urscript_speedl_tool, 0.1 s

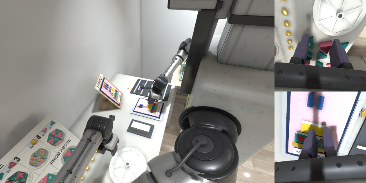R 69 707 678, -37 93 -1, -5 0 100, 15. L -147 579 271, 0 100 0, 94 0 -34, 44. Base. Camera 763, -2 67 74, 100 4 0

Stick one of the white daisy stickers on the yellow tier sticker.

speedl(in_tool([0.054, -0.063, 0.034, 0.09, 0.00, -0.28]), a=5) # right
rq_move(255) # right
speedl(in_tool([0.000, 0.000, 0.000, 0.00, 0.00, 0.00]), a=5) # left
rq_move(135) # left
set_base([0.000, 0.000, 0.00])
